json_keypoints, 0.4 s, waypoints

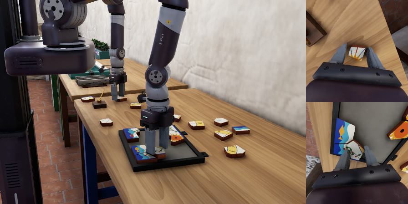R 306 -319 48, 0 0 -100, 87 49 0, 45. L 286 356 23, 0 0 -100, 63 78 0, 61. Base. Camera 84 -1089 431, 25 92 -29, 97 -26 1
{"right": {"points": [305.5, -319.1, 167.7, 277.6, -334.6, 47.6, 334.0, -302.9, 47.8]}, "left": {"points": [286.2, 356.0, 143.3, 311.4, 387.1, 23.1, 260.4, 324.1, 23.4]}, "base": [0.0, 0.0, 0.000]}

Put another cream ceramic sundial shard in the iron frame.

{"right": {"points": [304.3, -319.9, 160.9, 282.1, -332.2, 40.8, 327.3, -306.8, 41.1]}, "left": {"points": [286.9, 356.2, 143.8, 312.1, 387.3, 23.7, 261.1, 324.3, 24.0]}, "base": [0.1, 0.2, 0.000]}
